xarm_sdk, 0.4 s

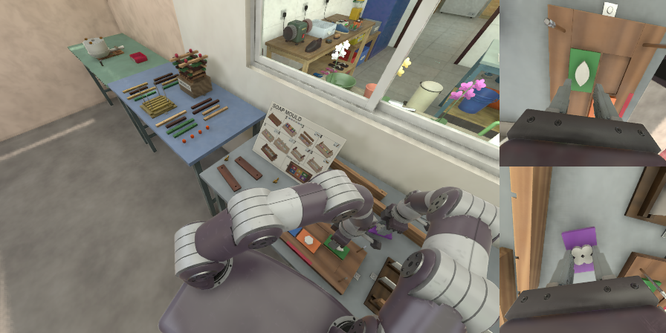R 533 -311 48, 0 1 -100, -99 -11 0, 36. L 381 -151 61, 0 0 -100, -95 32 0, 43. Base. Camera 11 32 835, 55 30 -78, 47 -88 0
right.set_servo_cartesian([533.4, -311.4, 48.3, -180.0, 0.5, -83.5])
right.set_gripper_position(322)
left.set_servo_cartesian([381.2, -151.2, 61.4, -179.8, 0.0, -108.9])
left.set_gripper_position(385)
base.move(0.0, 0.0, 0.0)

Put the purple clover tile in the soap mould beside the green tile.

right.set_servo_cartesian([489.5, -277.5, 120.0, -180.1, 0.2, -88.2])
right.set_gripper_position(232)
left.set_servo_cartesian([388.6, -67.6, 113.0, -180.0, 0.1, -117.1])
left.set_gripper_position(484)
